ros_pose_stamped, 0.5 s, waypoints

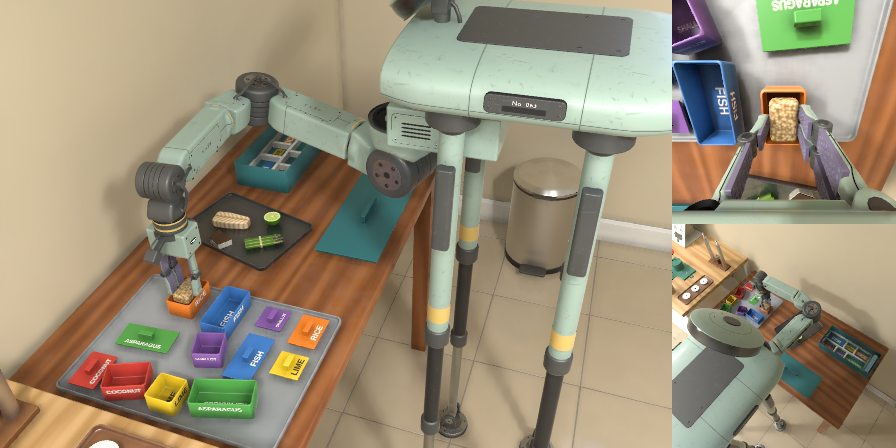R 586 298 61, 0 0 -100, 100 0 0, 37. Base. Camera -110 1132 961, 32 -74 -60, -93 -36 -5
pose: {position: {x: 0.5865, y: 0.2982, z: 0.0609}, orientation: {x: 0.708, y: 0.706, z: -0.001, w: 0.001}}
gripper: {position: 0.0366}
base: {forward: 0.0000, left: 0.0000, turn_left: 0.000}

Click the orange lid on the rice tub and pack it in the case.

pose: {position: {x: 0.5850, y: 0.2981, z: 0.0651}, orientation: {x: 0.708, y: 0.706, z: 0.000, w: 0.001}}
gripper: {position: 0.0516}
base: {forward: -0.0001, left: 0.0001, turn_left: 0.000}
